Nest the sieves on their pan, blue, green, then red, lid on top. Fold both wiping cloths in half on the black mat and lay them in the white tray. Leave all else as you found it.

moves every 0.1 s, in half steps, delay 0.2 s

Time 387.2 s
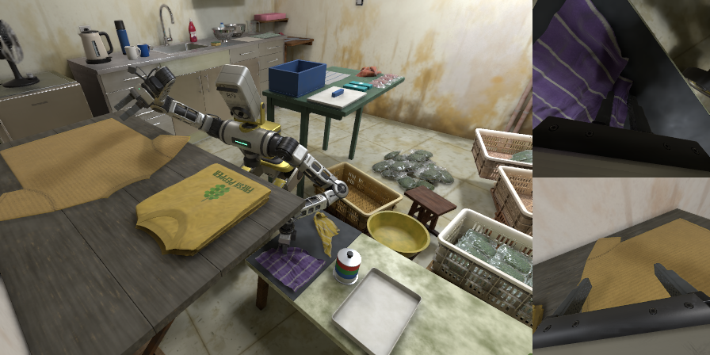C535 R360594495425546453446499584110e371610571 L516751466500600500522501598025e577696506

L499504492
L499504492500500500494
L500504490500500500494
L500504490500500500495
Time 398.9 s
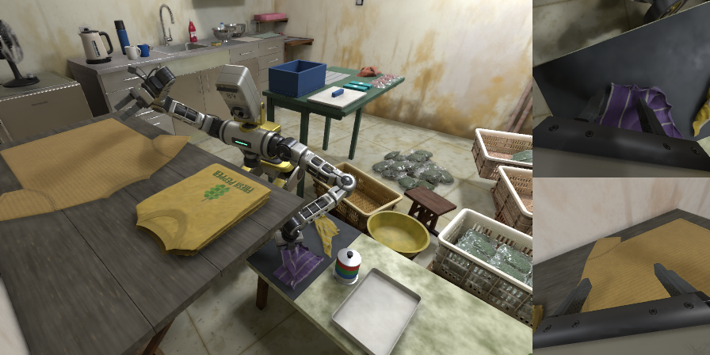C535 R360594494425546453446499584110e371610571 L516742460494596529598500519056e577673484

L490532500
L494526499
L496524499
L498520500
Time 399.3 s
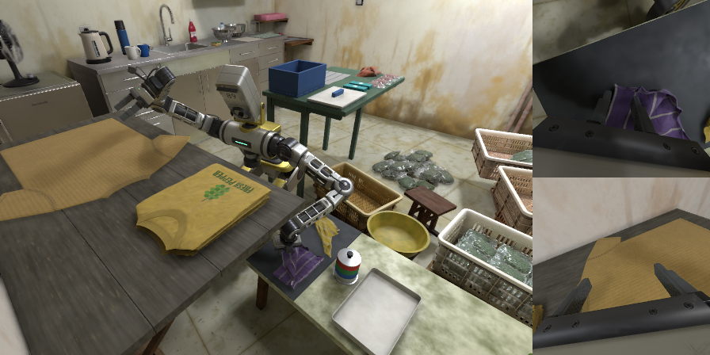C535 R360594494425546453446499584110e371610571 L514748460494596529598500519035e575679485

hold
L500504500500500500493
L504504501
L508504501500500500485
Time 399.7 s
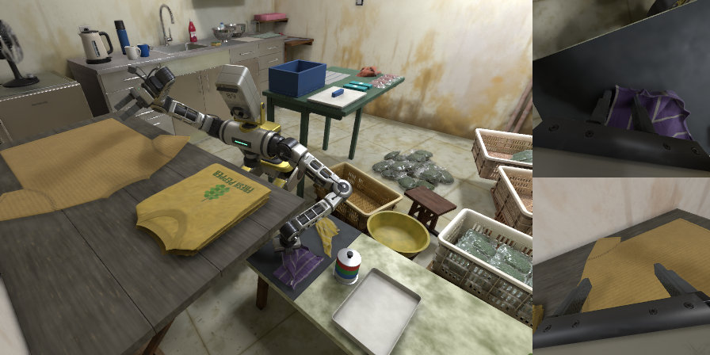C535 R360594495425546453446499584110e371610571 L514751460494596529598500519035e574681485

L510504502
L509504504500500500492
L511504504
L511504504500500500494
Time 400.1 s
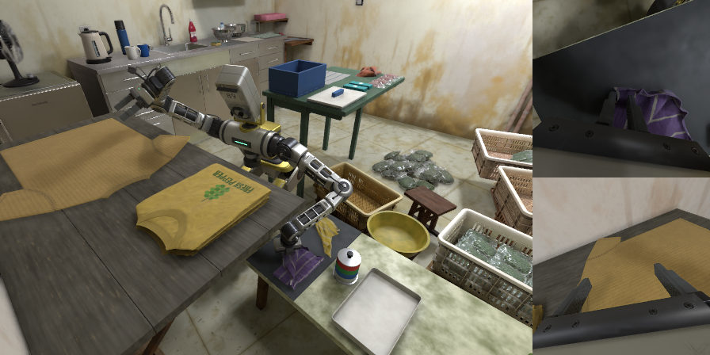C535 R360594495425546453446499584110e371610571 L515751460494596529598500519012e575680485

L511504504500500500494
L511504504
hold
hold
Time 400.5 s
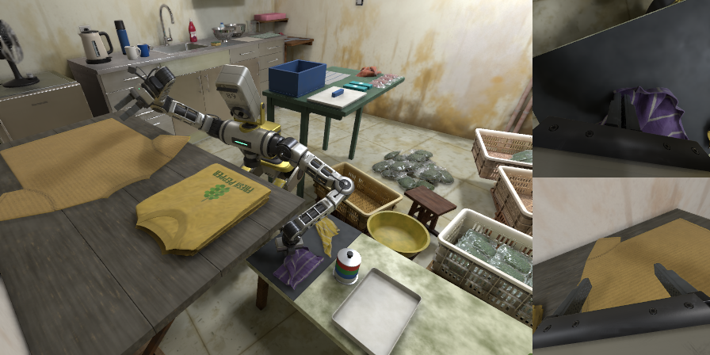C535 R360594495425546453446499584110e371610571 L517751461494596528598501519003e576678486

hold
L510486502501506496500
L516466501501512494500
L521454498499520494495
L527454497499528494500
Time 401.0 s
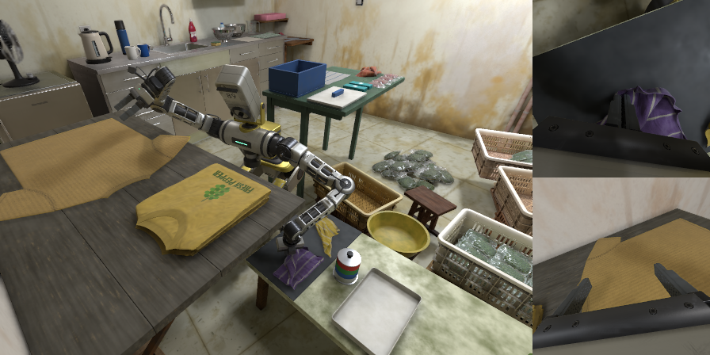C535 R360594494425546453446499584110e371610571 L517751461494596529598501518003e577676485

L531462496501532492500
L533470496503534492500
L535478498503536492500
L535482498504536491500
